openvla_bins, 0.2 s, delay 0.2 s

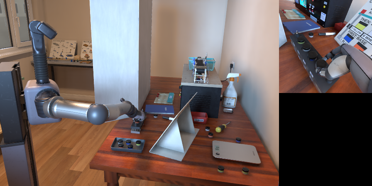R -13 164 1437, -18 60 78, 96 -8 28, 13, tips 13 21 104, 12 56 105, 5 37 53, -8 36 47. Base. Camera 676, 1 -95 -32

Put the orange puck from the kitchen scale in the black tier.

128 129 128 128 128 128 0 127 127 129 128 128 128 128 128 128 128 128 128 128 128 128
